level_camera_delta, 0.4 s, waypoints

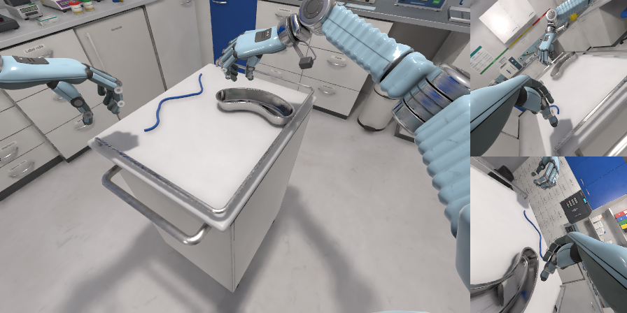R 22 315 593, 3 94 35, -99 -2 14, 29, tips 16 66 126, 25 112 127, 7 112 127, -12 113 122, -27 115 107. L -293 287 380, 0 100 1, -68 0 -73, 39, tips 16 -61 127, 25 -117 127, 7 -117 127, -11 -118 122, -28 -120 106. Camera 1337, 0 75 66, 100 0 0

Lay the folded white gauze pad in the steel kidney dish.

R508471477475517506501t500499500i500500500m500500500r500501500l500500500 L500500500500500500501t500501500i500500500m500500500r500500500l500500500
